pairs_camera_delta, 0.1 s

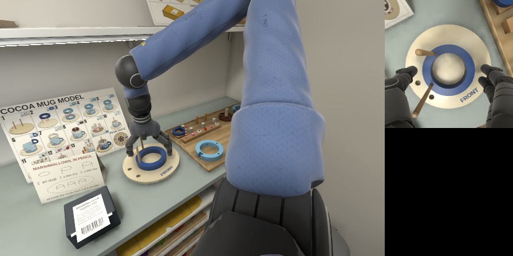R -180 99 705, -2 73 68, 99 -7 11, 140, tips 0 -82 177, 15 80 178, -15 81 178. Base. Head -60 32. Camera 527, 0 -85 -53

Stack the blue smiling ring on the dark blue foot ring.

position x=+0 y=-38 z=-25 rotation rx=-0.1 ry=+0.0 rz=-0.1 thumb thumb_x=+0 thumb_y=+0 thumb_z=+0 index index_x=+0 index_y=+1 index_z=+0 middle middle_x=+0 middle_y=+1 middle_z=+0 | base forward=+0 left=+0 turn_left=+0.0
